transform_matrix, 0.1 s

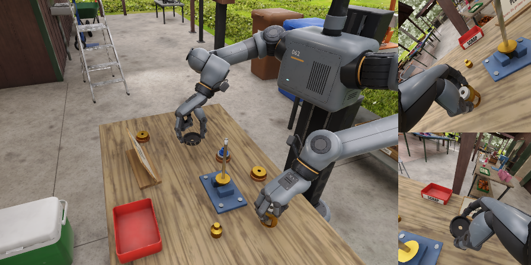R 619 -29 158, 7 31 -95, 94 -34 -4, 33, tips 17 12 124, 26 79 125, 6 45 63, -14 43 56. L 548 269 66, -1 0 -100, -100 8 1, 38, tips 16 -20 123, 26 -75 125, 6 -74 124, -14 -42 56. Base. Camera 947 520 625, -44 -68 -58, -84 54 1
right matrix: 0.338 0.938 0.072 0.619 0.886 -0.343 0.312 -0.029 0.317 -0.042 -0.947 0.158; gripper: 0.033; thumb: 0.017 0.012 0.124; index: 0.026 0.079 0.125; middle: 0.006 0.045 0.063; ring: -0.014 0.043 0.056
left matrix: -0.084 -0.996 -0.011 0.548 -0.997 0.084 0.000 0.269 0.001 0.011 -1.000 0.066; gripper: 0.038; thumb: 0.016 -0.020 0.123; index: 0.026 -0.075 0.125; middle: 0.006 -0.074 0.124; ring: -0.014 -0.042 0.056
base: 0.000 0.000 0.000

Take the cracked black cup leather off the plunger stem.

right matrix: 0.355 0.932 0.076 0.625 0.881 -0.361 0.307 -0.046 0.313 -0.042 -0.949 0.109; gripper: 0.018; thumb: 0.020 0.028 0.122; index: 0.026 0.062 0.123; ring: -0.013 0.043 0.056
left matrix: -0.083 -0.996 -0.011 0.547 -0.997 0.083 0.001 0.269 0.000 0.011 -1.000 0.067; gripper: 0.023; thumb: 0.019 -0.044 0.117; index: 0.027 -0.064 0.123; middle: 0.005 -0.061 0.120
